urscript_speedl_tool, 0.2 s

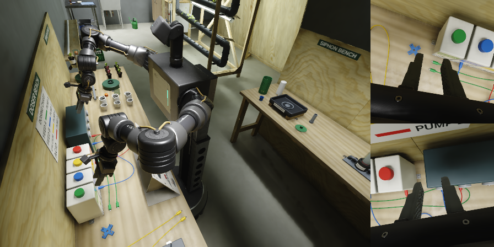R -578 715 893, -42 88 -24, -50 0 87, 29. L -319 715 443, -42 88 -24, -50 0 87, 29. Base. Camera 1071, 4 66 75, 100 -6 0

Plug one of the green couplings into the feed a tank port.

speedl(in_tool([0.000, 0.000, 0.000, 0.00, 0.00, 0.00]), a=5) # right
rq_move(187) # right
speedl(in_tool([0.000, 0.000, 0.002, 0.00, 0.00, 0.00]), a=5) # left
rq_move(187) # left
set_base([0.107, 0.001, 0.06])
